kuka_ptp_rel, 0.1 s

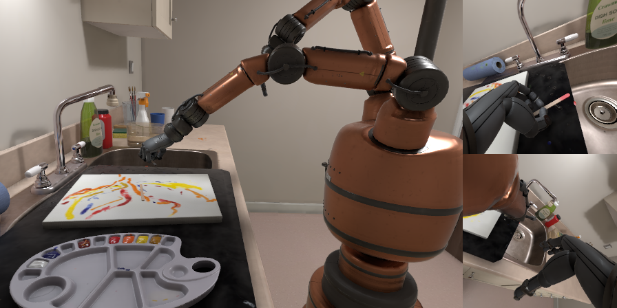R joints -46 36 -9 104 -61 37 83, 471 88 279, 0 0 -100, 100 0 0, 81, tips 13 -10 103, 18 89 104, 3 90 105, -11 90 102. L joints 4 76 -9 50 -68 19 107, 744 235 47, 31 -27 -91, -64 -76 0, 0, tips 15 -29 90, 16 -44 92, 6 -37 55, -8 -35 49. Torso joints 264. Camera 259 1031 334, 26 -93 -26, -96 -28 6

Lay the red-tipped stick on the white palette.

R: PTP_REL {A1 0.04, A2 0.04, A3 0.01, A4 -0.06, A5 0.03, A6 0.00, A7 -0.05}
L: PTP_REL {A1 0.61, A2 -2.42, A3 -1.90, A4 3.50, A5 -0.95, A6 -2.62, A7 1.24}
